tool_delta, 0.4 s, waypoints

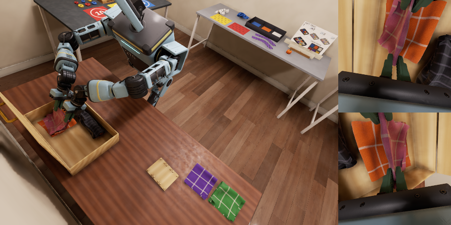R -495 926 690, -30 82 -48, -52 -56 -64, 8. L -414 925 619, -44 82 -36, 53 56 64, 11. Base. Camera 1005, 15 76 63, 98 -19 0

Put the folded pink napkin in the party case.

R500492503506501501498 L499508503494500499494 B500500500
